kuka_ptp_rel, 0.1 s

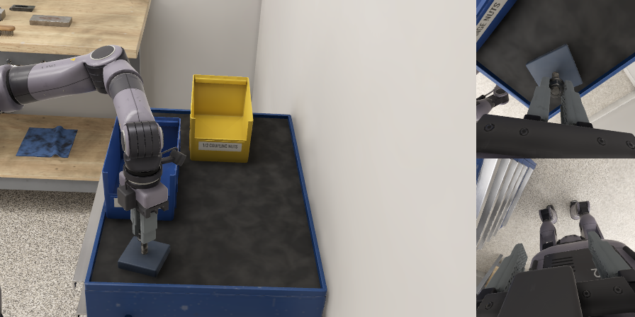R joints 129 0 -78 85 -51 102 -86, 275 50 244, 0 0 -100, 0 -100 0, 94. L joints 114 41 -112 74 -71 89 112, 530 305 75, 1 0 -100, 99 -14 1, 20. Torso joints 371. Camera 1236 -267 858, -54 63 -55, 73 68 7

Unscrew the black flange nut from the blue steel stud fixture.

L: PTP_REL {A1 0.17, A2 -0.45, A3 -0.54, A4 -0.59, A5 0.52, A6 0.17, A7 9.49}
L: GRIP(33.3)
